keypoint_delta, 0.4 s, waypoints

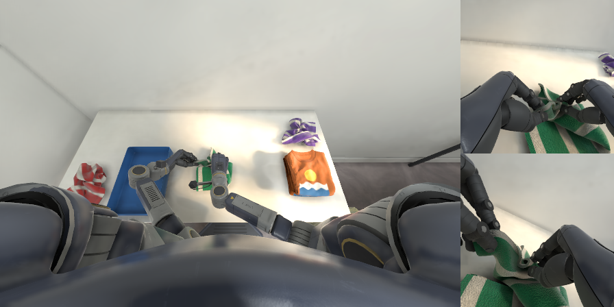R -78 686 327, -18 85 50, 10 -49 87, 1, tips 14 36 125, 21 52 126, 1 52 126, -12 47 122, -28 49 109. L -161 652 300, 77 64 0, 0 0 -100, 0, tips 17 -37 125, 21 -51 126, 9 -53 127, -13 -47 122, -27 -49 110. Base. Head 0 62. Camera 746, 0 88 47, 100 0 0

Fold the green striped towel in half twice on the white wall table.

R501497494499509484503490516t500489499i500516499m502519500r500521501l500524500 L500500500501500496501500505t504459478i497524489m496514492r500500500l500500500 B500500500
